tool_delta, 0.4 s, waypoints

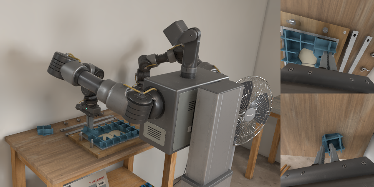R 64 765 1918, 1 100 0, -88 0 47, 17. L -198 743 1539, 0 100 0, -69 1 72, 3. Base. Camera 808, 3 33 94, 100 -8 0

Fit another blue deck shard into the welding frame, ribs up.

R500500508 L499500511500500500497 B500500500
